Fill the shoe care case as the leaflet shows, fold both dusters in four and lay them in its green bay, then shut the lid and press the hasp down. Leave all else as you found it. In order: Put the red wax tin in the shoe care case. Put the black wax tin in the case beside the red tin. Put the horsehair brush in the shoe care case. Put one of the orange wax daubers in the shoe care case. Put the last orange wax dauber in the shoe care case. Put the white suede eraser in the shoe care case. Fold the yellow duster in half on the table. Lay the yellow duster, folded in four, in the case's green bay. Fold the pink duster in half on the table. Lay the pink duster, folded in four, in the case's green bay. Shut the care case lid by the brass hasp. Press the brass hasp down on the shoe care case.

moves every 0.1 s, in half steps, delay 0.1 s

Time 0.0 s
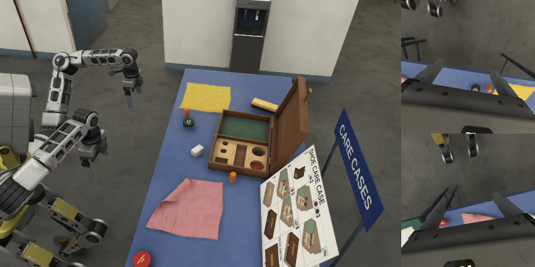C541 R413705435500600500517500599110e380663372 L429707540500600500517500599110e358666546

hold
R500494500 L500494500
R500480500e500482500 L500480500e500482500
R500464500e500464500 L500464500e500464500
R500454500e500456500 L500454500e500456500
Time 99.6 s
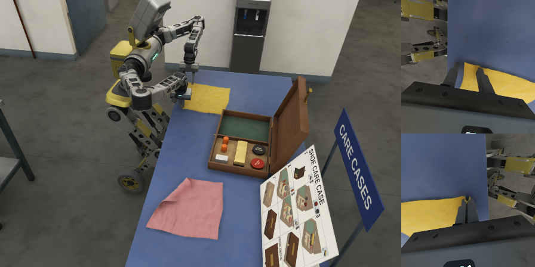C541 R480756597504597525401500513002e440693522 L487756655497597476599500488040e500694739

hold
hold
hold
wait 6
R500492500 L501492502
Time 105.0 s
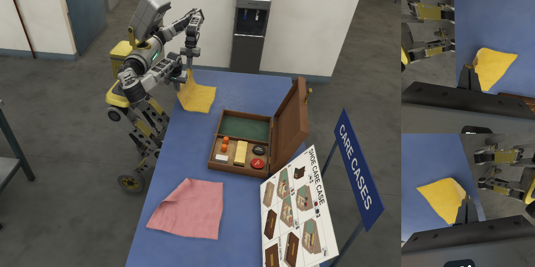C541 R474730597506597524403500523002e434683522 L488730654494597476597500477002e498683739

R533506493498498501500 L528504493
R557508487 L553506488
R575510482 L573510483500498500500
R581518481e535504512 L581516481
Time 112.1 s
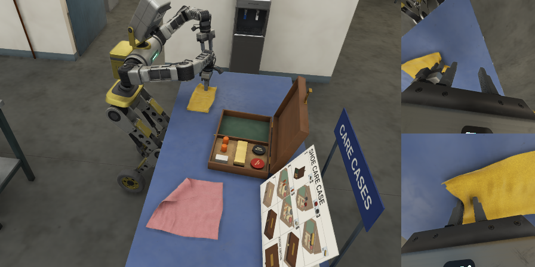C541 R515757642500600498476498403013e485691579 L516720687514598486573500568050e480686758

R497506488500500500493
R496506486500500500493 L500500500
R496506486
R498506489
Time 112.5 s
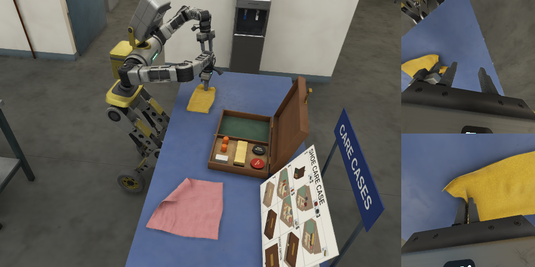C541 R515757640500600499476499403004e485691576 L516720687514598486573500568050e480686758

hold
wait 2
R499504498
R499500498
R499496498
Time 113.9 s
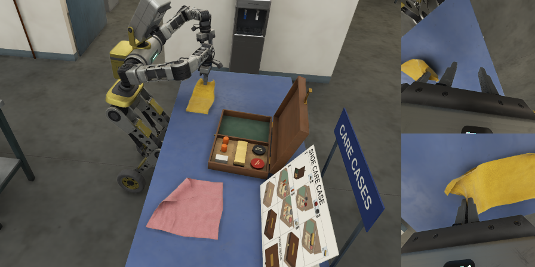C541 R512741632501600499476500403002e481683569 L516720687513598486573500568050e480686758

R488458451
R491472461
R495482475
R497492488
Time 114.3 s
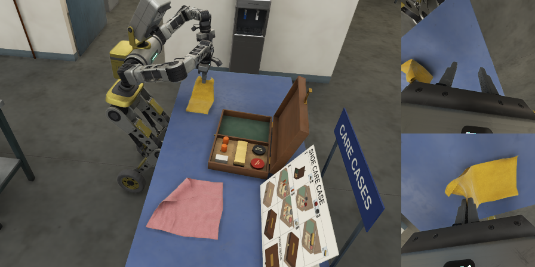C541 R510732622500600500476500403002e476679559 L516720687513598486573500568050e480686758

hold
hold
hold
R499490498500506500500
R499474494500514500500
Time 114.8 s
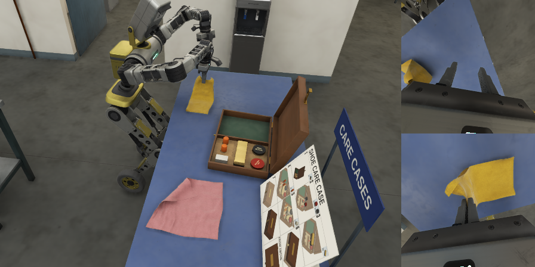C541 R510732622500600500475500403002e475679559 L516720687513598486573500568050e480686758

R497452488500526500500
R496432481500536500500e477462492
R497422474500542500500e472456491
R497420467502544499500
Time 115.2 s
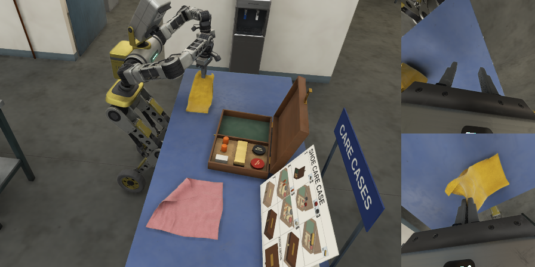C541 R509720619500600500455500411002e473674558 L516720687513598486573500568050e480686758

R500422456502544499500
R502426448503544498500
R507428436504544495500
R509428428504544495500e459474473
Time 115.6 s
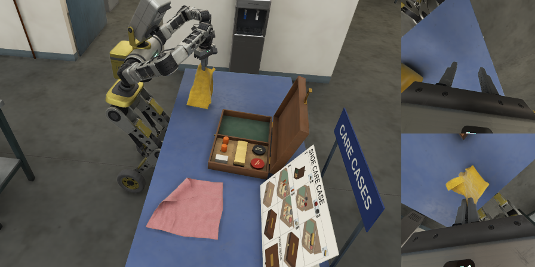C541 R510703608502600502427503431002e466667554 L516720687513598486573500568050e480686758

R511432424504544495500e461476476
R516438424503542494500e466482481
R523450424502540492500
R530462429502536492500
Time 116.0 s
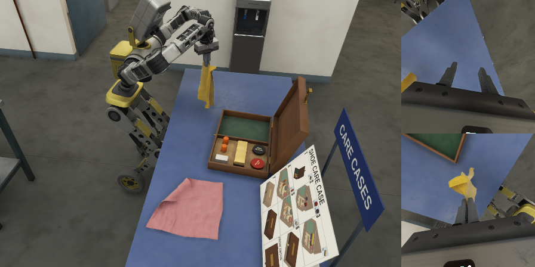C541 R513688591508600504409509459002e457662548 L516720687513598486573500568050e480686758

R536476435503532489500
R541488439503530489500
R547498442501526490500
R551504445500524488500e503504498
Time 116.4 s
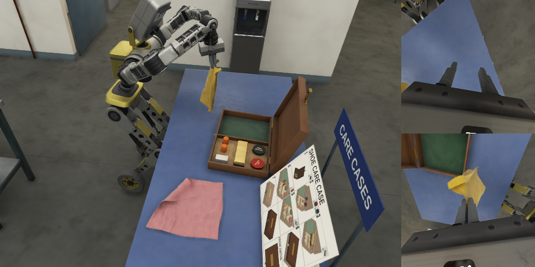C541 R521683577516599503403517482002e455662546 L516719687514598486573500568050e480686758

R551504445500524488500e503502501
R551504445500526488500
R552506447500524488500
R551506445499524487500
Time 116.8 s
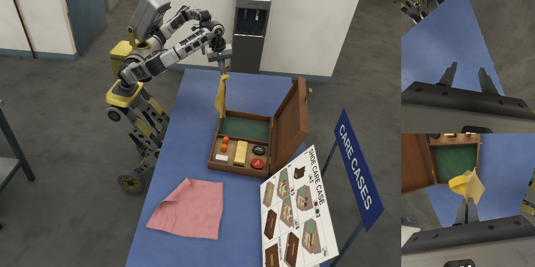C541 R532684565525597500403525501002e457663546 L516720687514598486573500568050e480686758

R551504445497524488500
R548504447498522489500
R537504460498518492500
R523502475499512494500
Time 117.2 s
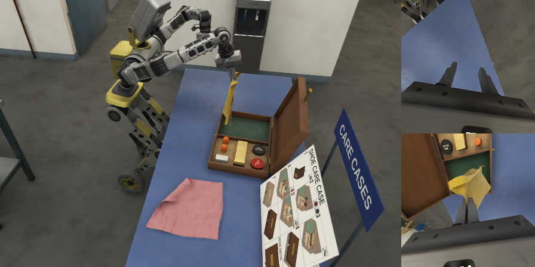C541 R543686553532595495407532517002e461666549 L516720687513598486573500568050e480686758

R510500490498506497500
hold
hold
R500500500
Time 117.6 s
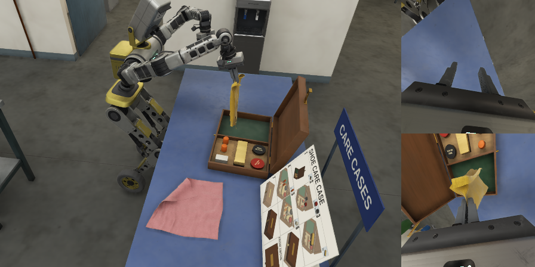C541 R545686551533594492408534520002e462666550 L516720687513598486573500568050e480686758

R504512500
R506528499501500502500
R511546498502500503500e505514493
R517556497502500503500e511516496
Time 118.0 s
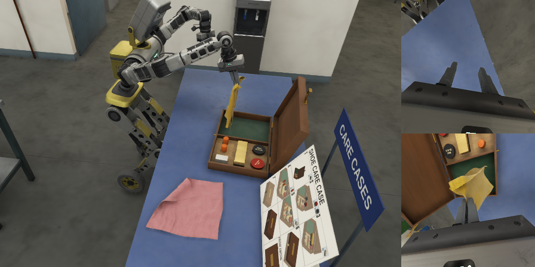C541 R546690551533594493408534520002e462667549 L516720687513598486573500568050e480686758

R526560494500500500500
R537560492499500494500
R547556489497500488500
R553552488497500483500
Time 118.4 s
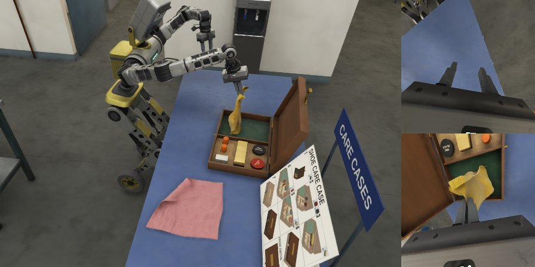C541 R553703549534594492409535520002e465673548 L516719687514598486573500568050e480686758

R556550488496500481500
R557548487495500480500
R560546488496500477500
R560546488495500475500e512528500
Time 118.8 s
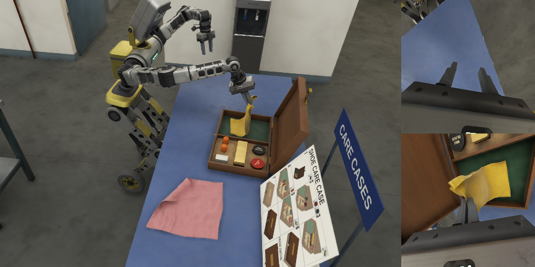C541 R565714546547588490414548519002e468680548 L516720687513598486573500568050e480686758

R557548487494500478500e516528507
R545548490495500484500
R510550497500500500500
R475546505505500516500
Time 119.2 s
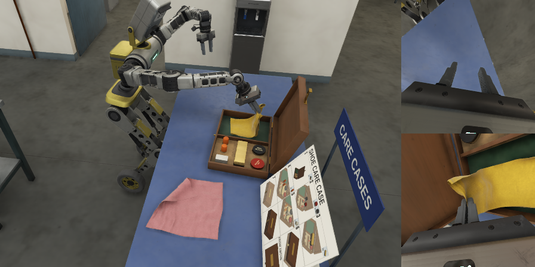C541 R576725544558580487421559517002e472687549 L516720687513598486573500568050e480686758

R465534507505500520500
R471522505503500517500
hold
R496502500502500503500
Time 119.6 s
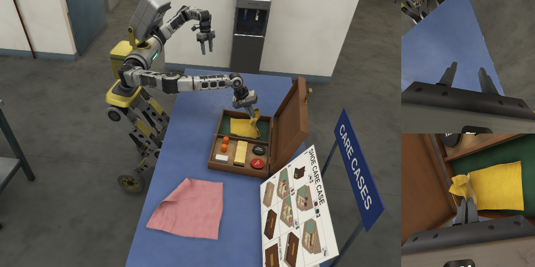C541 R570732545548587490415549518002e472689548 L516720687513598486573500568050e480686758

hold
hold
hold
R491506505500500504500
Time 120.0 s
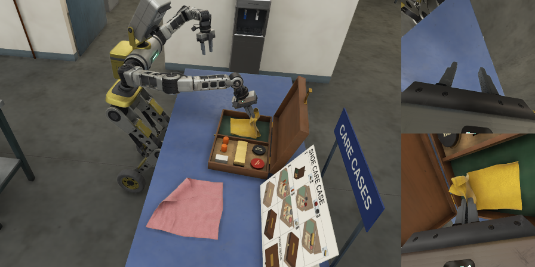C541 R570732545547588490414548519002e472689548 L516720687513598486573500568050e480686758

R483516510500498512500
R470530515502496520500
R458542522506494526500
R452548525505492529500
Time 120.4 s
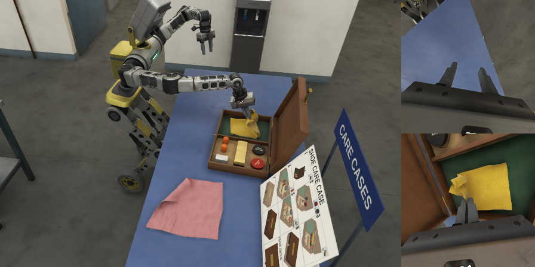C541 R565737548537592492409538517002e472689548 L516720687513598486573500568050e480686758

R456548523504492528500e507510505
R471546517503494521500e508510509
R486544508502496511500
R498538504500498504500
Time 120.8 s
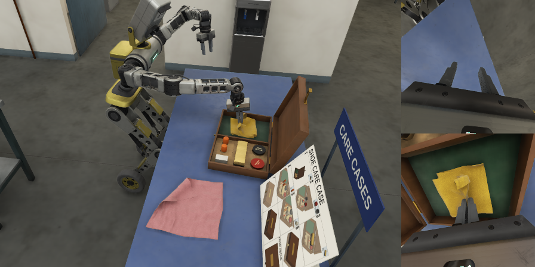C541 R557747552521598496403521513002e473692549 L516719687514598486573500568050e480686758

R500526500501500502514
R503514501
hold
hold
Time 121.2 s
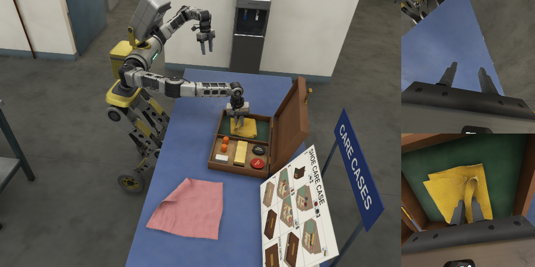C541 R557752553519598497403520513016e474695549 L516720687513598486573500568050e480686758

hold
hold
R497500499500500500505
R488500500
R476500502
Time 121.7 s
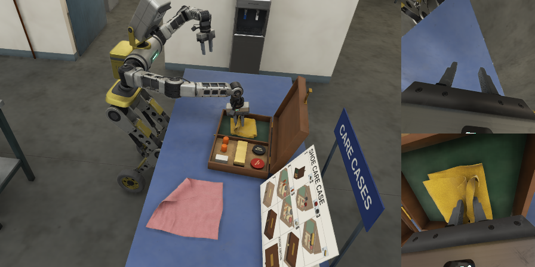C541 R556752553520598497403520513021e474695549 L516720687513598486573500568050e480686758

R462500506
R450500506
R447496508
R453488507e463478468
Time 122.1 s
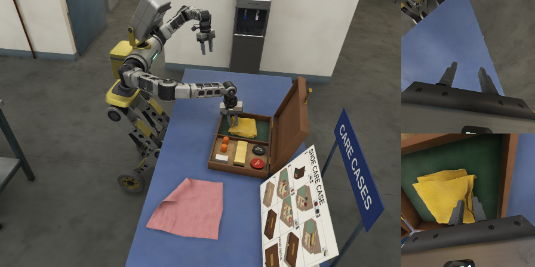C541 R547752554520598497403520513021e467693541 L516720687513598486573500568050e480686758

R471470503
R493448500500500500518
R517438493500504500500
R536436486500508500500
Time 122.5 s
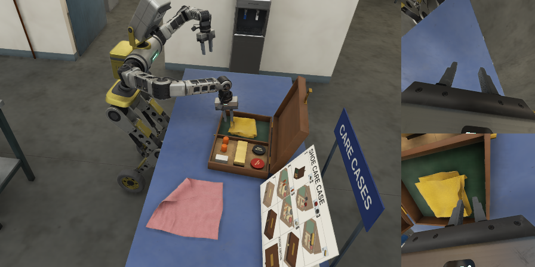C541 R544742554520598496403521514039e463688538 L516719687513598486573500568050e480686758

R546438480501508502500
R548442479500508500500
R537458483500508500500
R522476490
